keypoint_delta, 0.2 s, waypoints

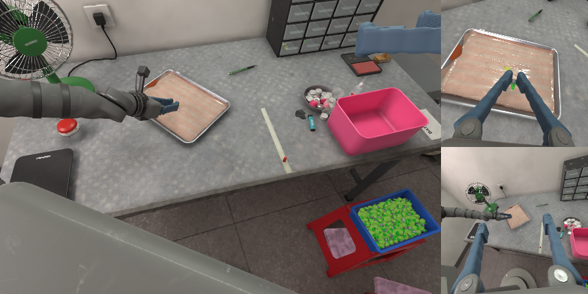R 217 165 276, -55 43 72, 83 18 53, 124. L -164 602 574, 42 66 62, 83 0 -56, 10. Camera 664, 0 83 55, 100 0 0

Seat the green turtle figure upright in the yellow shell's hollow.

R500500500 L486509513496501503503500497
